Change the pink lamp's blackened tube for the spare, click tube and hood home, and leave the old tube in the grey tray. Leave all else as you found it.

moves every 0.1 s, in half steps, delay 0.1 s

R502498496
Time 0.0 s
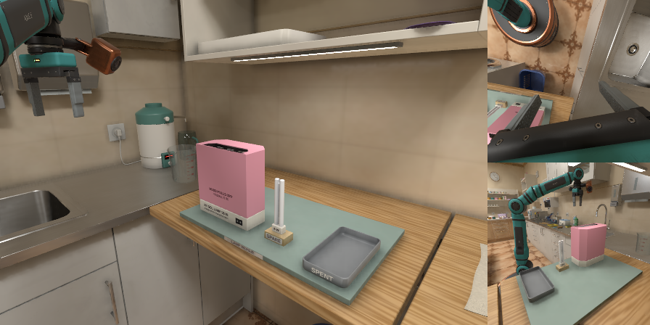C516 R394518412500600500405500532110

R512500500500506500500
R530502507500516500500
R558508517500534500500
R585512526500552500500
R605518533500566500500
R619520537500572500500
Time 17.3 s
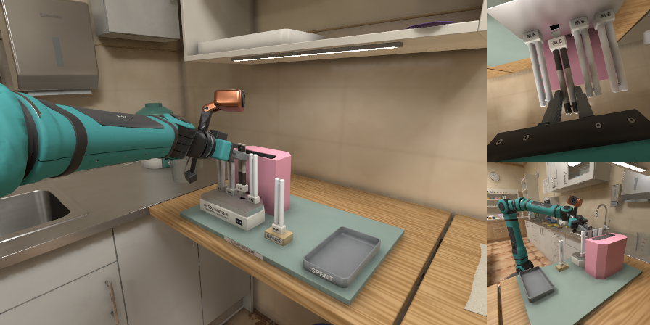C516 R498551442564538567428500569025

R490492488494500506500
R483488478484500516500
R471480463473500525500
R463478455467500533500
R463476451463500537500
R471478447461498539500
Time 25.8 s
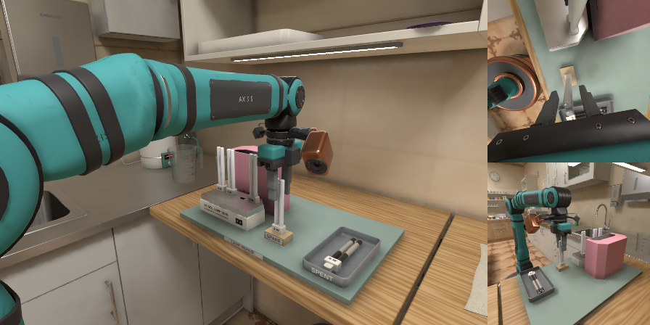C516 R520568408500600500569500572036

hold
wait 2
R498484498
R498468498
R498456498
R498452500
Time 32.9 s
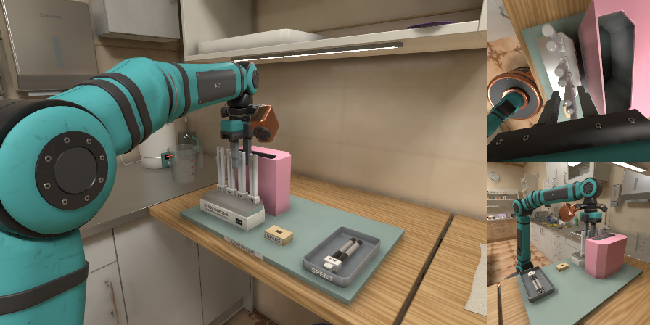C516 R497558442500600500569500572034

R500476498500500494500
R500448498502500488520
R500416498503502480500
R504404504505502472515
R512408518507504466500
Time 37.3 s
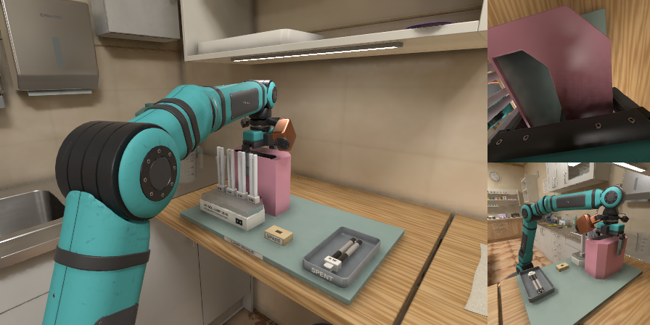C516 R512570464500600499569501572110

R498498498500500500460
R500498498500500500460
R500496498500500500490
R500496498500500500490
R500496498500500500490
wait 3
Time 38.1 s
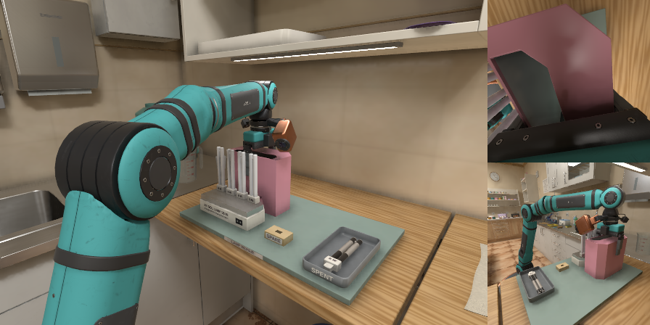C516 R512570464500600500569500572100

hold
hold
R498496498
R496496498
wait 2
R498484498
R498474498
R498464498
R498462498
R500468498
hold
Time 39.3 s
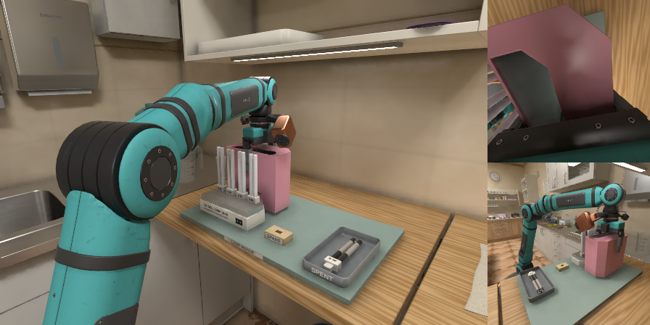C516 R511566464499600500569501572100

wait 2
R498494498
hold
R498492498502500498500
R498480498508500492500
R496466498516500484500
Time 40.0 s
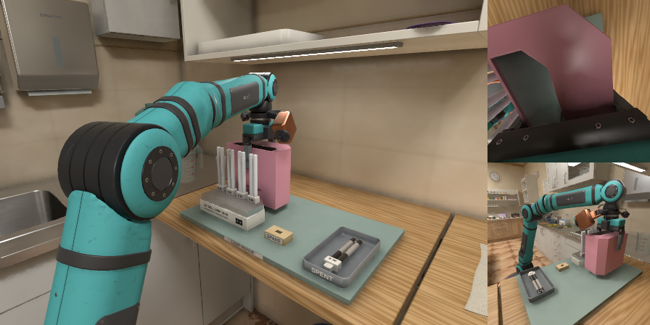C516 R511564464499600500569501572100

R496448496525500477500
R494436492531500471500
R494428492535500467500
R492424490537500465500
R484412484531500471500
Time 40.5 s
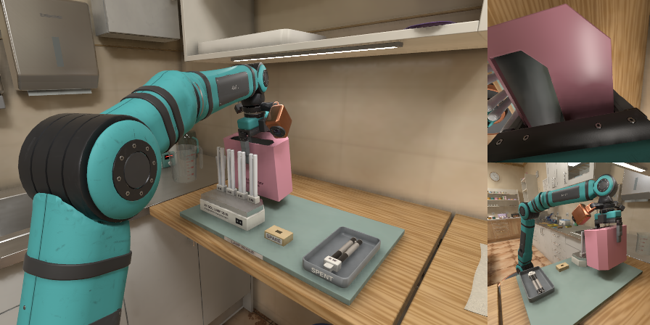C516 R511556463513598514568481571100

R477398473525500477500
R467382463518500482500
R461372457516500484500
R453364453514500486500
R453362451514500486500
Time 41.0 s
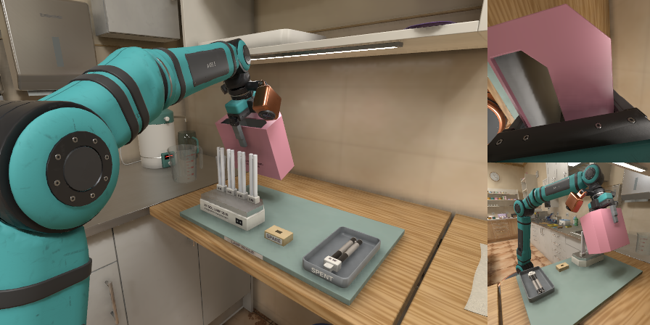C516 R507538459528591530563459566100

R451370451512500490500
R451386449
R449412449494500506500
R449442447482500518500
R451480451469500529500
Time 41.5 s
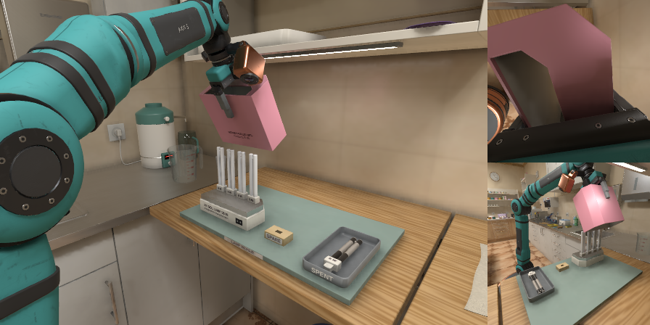C516 R498515450533588535561452563100

R457516457465500535500
R469560469465500535500
R481600480465500533500
R490628488469500529500
R496642494473500525500
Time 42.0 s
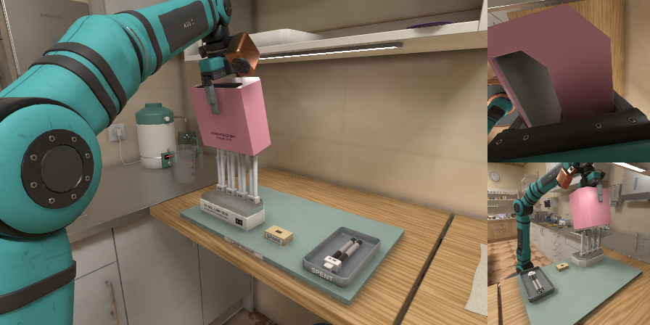C516 R490519443515598516568478570100

R500646498477500521500
R502640498484500516500
R502618500488500512500
R502590498
R500554498496500504500
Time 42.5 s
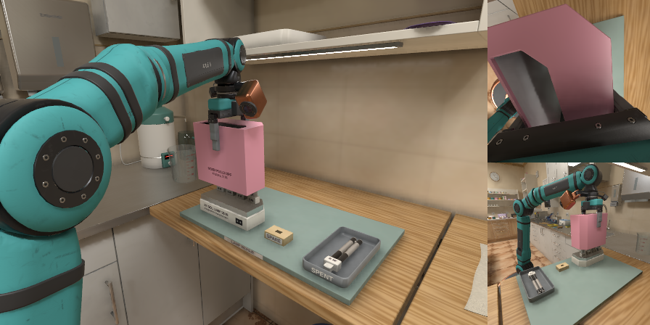C516 R490546443501600502569498572100

R500526498
hold
hold
hold
hold
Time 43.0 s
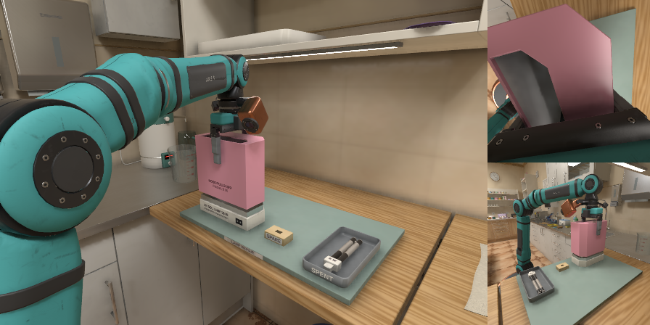C516 R491554443500600500569500572100

R500504498
R500510498
R500518498
R500522498
R500526498
R500530498
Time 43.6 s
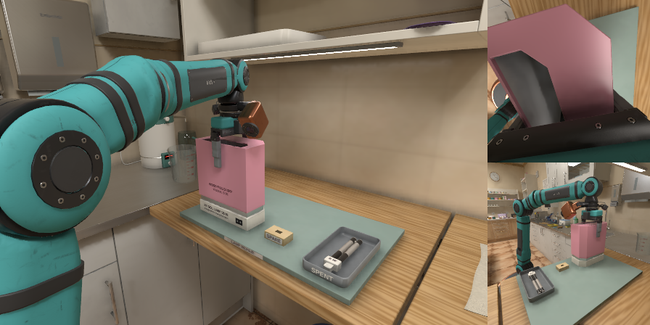C516 R491557443500600500569500572100

R500532498
R498530498
R498526498498498500500
hold
hold
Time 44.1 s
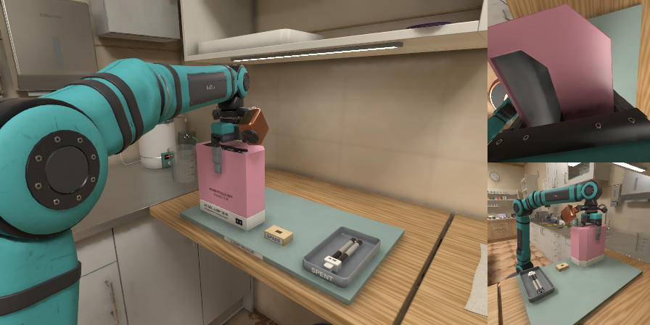C516 R491560443500600500569500572100

hold
R498516500
R498508498
R498500498
R498492498
R498490498
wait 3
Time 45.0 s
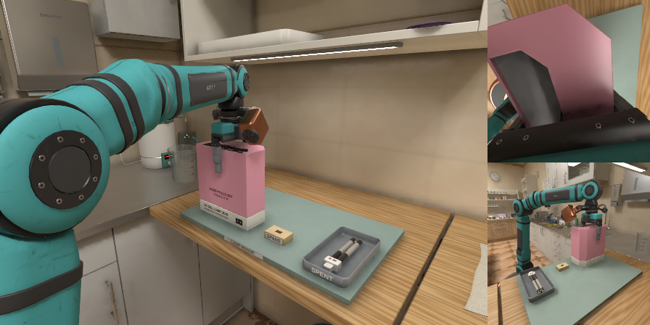C516 R491560443500600500569500572100

R498492498500500500510
hold
hold
hold
R500496498
R500478498
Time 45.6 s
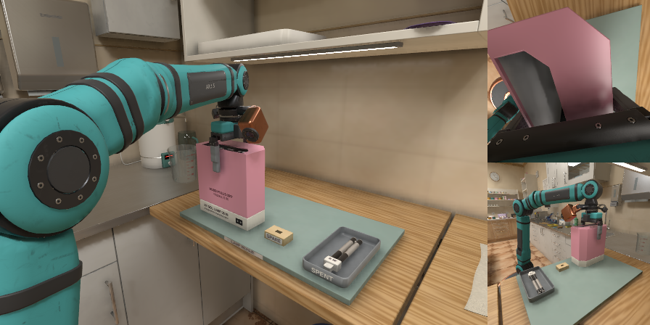C516 R491559443500600500569500572110

R500454498
R498416498
R496384496
R486366486
R475362473
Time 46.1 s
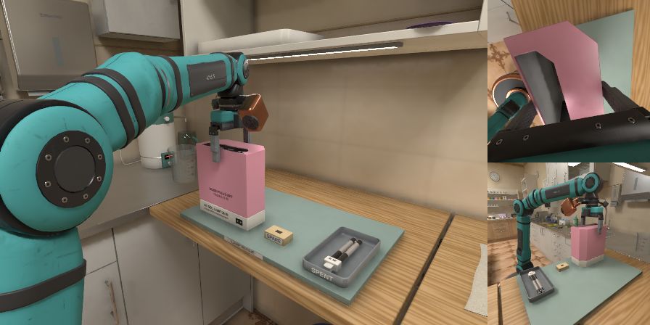C516 R491550443500600500569500572110

R467382465
R469406465
R479440475
R488468486
hold
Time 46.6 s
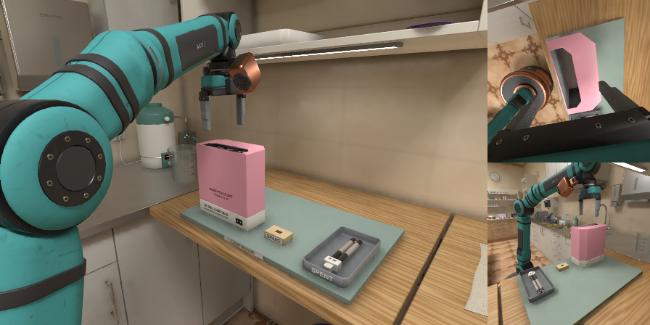C516 R486529438500600500569500572110

hold
hold
hold
hold
hold
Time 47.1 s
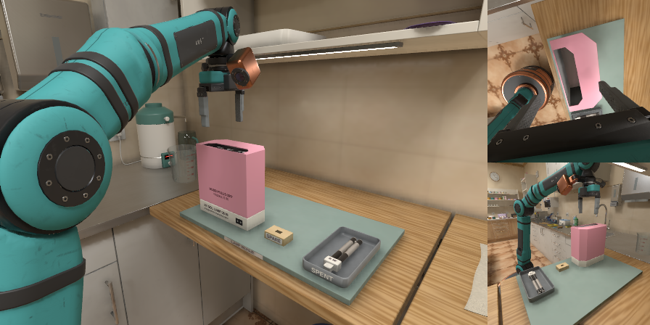C516 R485528437500600500569500572110

hold
hold
hold
hold
hold
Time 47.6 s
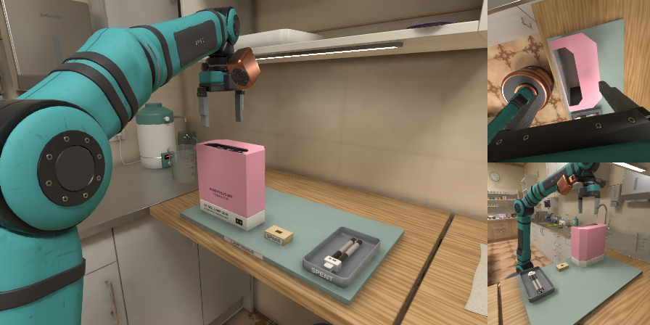C516 R485528437500600500569500572110

done
